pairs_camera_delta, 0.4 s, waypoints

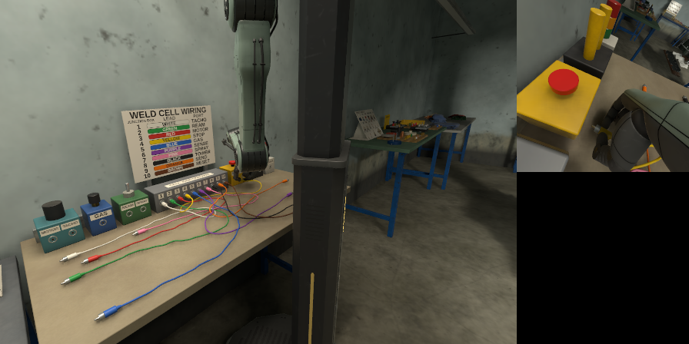R -87 52 1266, -30 93 24, 76 8 64, 1, tips 23 41 128, 24 69 130, 8 54 75, -14 52 67. Base. Camera 458, -3 -95 -30

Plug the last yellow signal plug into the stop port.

position x=-9 y=-4 z=+10 rotation rx=+1.1 ry=-9.4 rz=-1.1 grip=-1 thumb thumb_x=+3 thumb_y=+9 thumb_z=-4 index index_x=+2 index_y=-9 index_z=-5 middle middle_x=+0 middle_y=-1 middle_z=+0 ring ring_x=+0 ring_y=+0 ring_z=+1
